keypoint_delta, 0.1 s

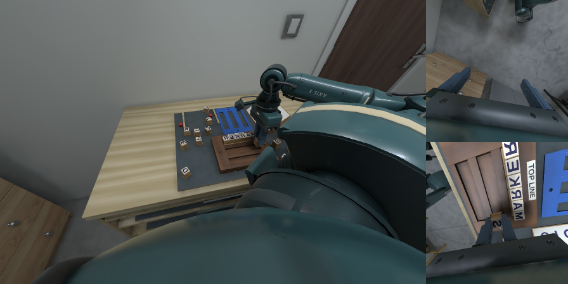R 166 361 365, 2 99 -12, -20 12 97, 21. L -528 287 -170, -1 100 1, 48 2 -88, 110. Base. Head -46 46. Camera 434, 0 72 70, 100 0 0

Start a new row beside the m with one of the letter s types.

R498507502496502516504498476 B500500500 E501500
